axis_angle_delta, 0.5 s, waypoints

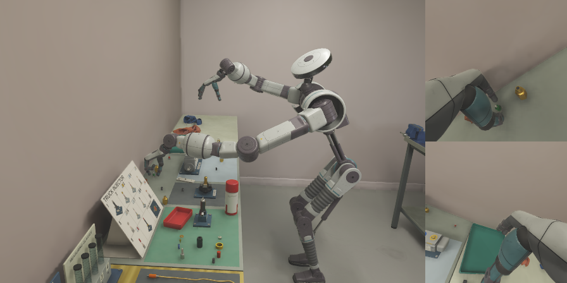R 744 -250 407, 0 0 -100, 97 -23 0, 119, tips 21 -14 152, 30 130 154, 6 130 155. L 1047 231 27, 3 0 -100, -100 0 -3, 17, tips 21 -32 153, 23 -84 154, 8 -54 93. Base. Camera 589 2071 834, 5 -95 -31, -100 -6 2

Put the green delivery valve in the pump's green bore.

right position: 0.0 0.0 0.0; thumb: 0.0 0.0 0.0
left position: 0.0 0.1 0.0; gripper: 0.4; thumb: 0.0 -1.0 0.0; index: 0.1 0.8 0.1; middle: 0.0 0.0 0.0
base: 0.0 0.0 0.0
